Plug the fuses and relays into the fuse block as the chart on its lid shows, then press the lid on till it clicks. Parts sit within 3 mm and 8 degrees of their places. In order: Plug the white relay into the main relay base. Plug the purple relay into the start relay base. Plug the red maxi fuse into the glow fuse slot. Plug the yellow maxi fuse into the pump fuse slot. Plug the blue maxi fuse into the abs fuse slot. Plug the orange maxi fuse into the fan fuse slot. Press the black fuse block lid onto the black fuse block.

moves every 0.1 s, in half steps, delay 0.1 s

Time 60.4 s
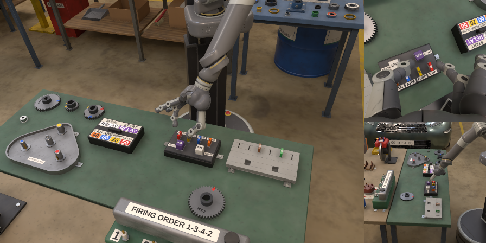C543 R486700461455585473435489575059t500458676i530620661m500541678r470619661e560562521

R396500519500554492500t500472500m500527500r500503498
R396498519498554490500t500471499m500526499
R394498519496554491500t500478500i500501499m500522499
R394498521496554493500
R394498521496550493500t500495501m500506500
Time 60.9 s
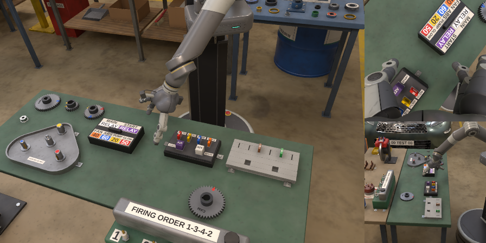C543 R456700467455589496480494598145t500416676i530624657m500584678r470625657e544568511

R394500521495548493500t500495499e419528473
R392500522495546493500
R394500521495540495500
R410502518495532497500t500498500
R434510515496522499500
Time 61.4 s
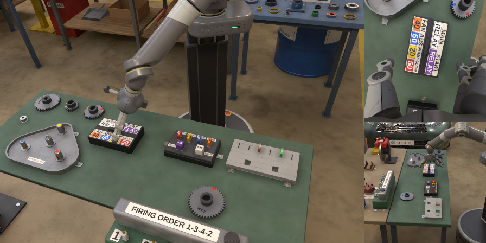C543 R427700473463592511525498597152t500409676i530625657m500591678r470625657e523577503

R459512510498512500500
R484506503
hold
hold
hold
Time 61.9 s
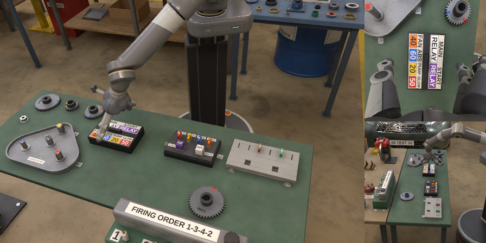C543 R417702476465593514536499593152t500407676i530625657m500591678r470625657e515582502

Ri500498502r500498502
Ri500491508r500491508
Ri500479515r500479515
Ri500471518r500472517
Ri500475513r500478512
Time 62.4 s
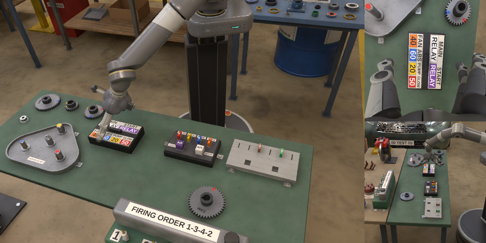C543 R417702476465593514536500593152t500407676i530610668m500591678r470610669e515582502

Rr500486507
Rr500493503
hold
hold
R503518504498500498500t500505500i500494501m500495500r500495500
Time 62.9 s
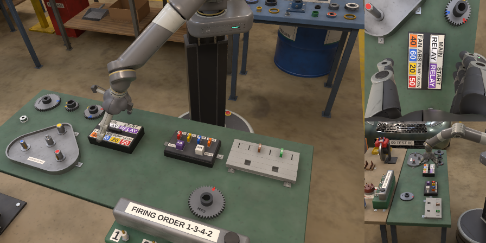C543 R417702476465593514536500593152t500407676i530591678m500591678r470591678e515582502

R505538507r500495500
R504552507i500495500m500496500r500495500
R502556502t500503500i500496500m500496500r500496500
R502550500t500503500i500496500m500496500r500496500
R500536500t500507500i500493500m500492500r500493500
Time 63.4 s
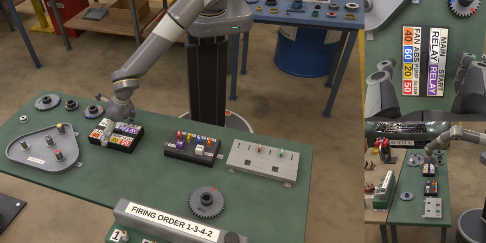C543 R418715476465593513536500593144t500414677i530582679m500582679r470582678e513589499

R500520500t500510499i500490499m500489499r500489499
Rt500509499i500490499m500489499r500489499
R500500500t500508499i500489499m500489499r500489499
Rt500499500i500495500m500495500r500495500
R500500500t500496500i500499500m500499500r500499500
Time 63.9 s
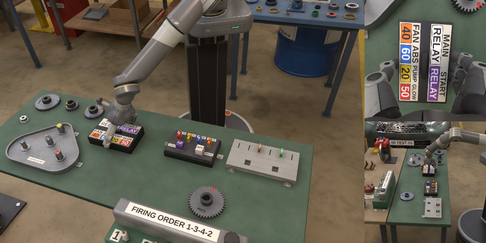C543 R418717477465593513536500593122t500423676i530568678m500568678r470568677e512591499

Rt500515503i500493501m500492501r500492501
Rt500536503i500483502m500482502r500482502
Rt500548500i500475501m500475501r500475501
Rm500475500
Rt500548497i500472499m500471499r500471499
hold
Ri500471499
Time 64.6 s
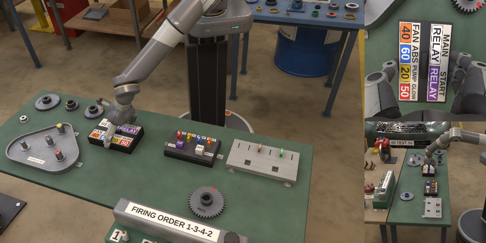C543 R418717477465593513536500593118t500425676i530566678m500566678r470566678e512591499

R500496500
R500474500
R502448500498498500500e507458513
R510422500500492500500e515436522
R520410498500484500500
R543434491500466500500
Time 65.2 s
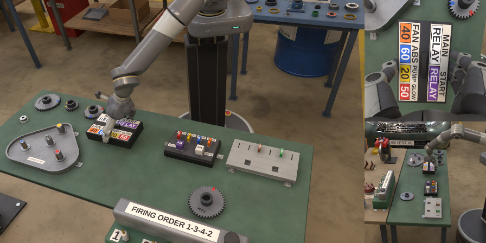C543 R419707476465593512533501594118t500425676i530566678m500566678r470566678e514583502

R561468488500448500500
R564488485500440502500
R558496486500440502500
R555500489502440500500
R549500490502440498500
